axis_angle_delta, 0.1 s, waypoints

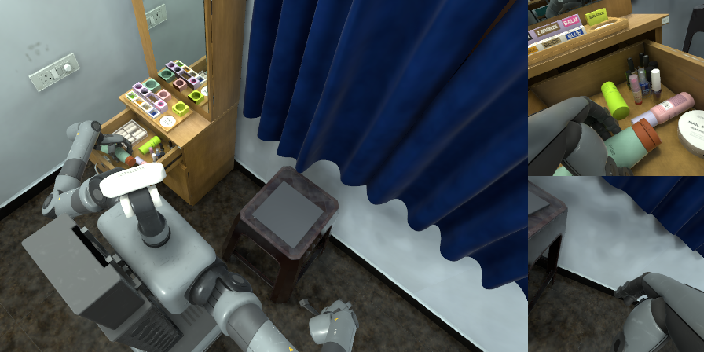R 338 -469 132, 0 0 -100, 97 -25 0, 96, tips 17 -13 122, 29 106 123, 6 107 125, -18 107 121. L 236 599 37, -4 -32 -95, -99 -8 7, 42, tips 16 -16 124, 26 -75 125, 6 -75 124, -13 -40 59. Base. Camera -47 -330 1365, 43 28 -86, 68 -72 11

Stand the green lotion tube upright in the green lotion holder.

right position: -0.1 -0.1 -0.1; rotation: 0.28 -0.28 0.92 0.2
left position: 0.2 -0.2 1.1; rotation: 0.34 -0.21 0.92 0.3; gripper: 2.8; thumb: 0.3 -1.9 -0.4; index: -0.1 1.0 -0.2; middle: 0.0 1.0 -0.3; ring: 0.0 0.0 -0.1
base: 0.0 0.0 0.0
